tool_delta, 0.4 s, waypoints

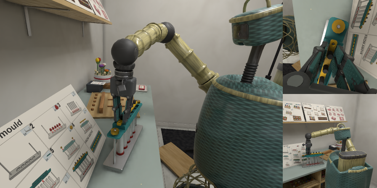R -50 280 510, 0 100 0, -97 0 25, 23. Base. Camera 474, 3 35 94, 100 -8 0

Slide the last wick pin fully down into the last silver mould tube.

R491464440500500500517 B500500500
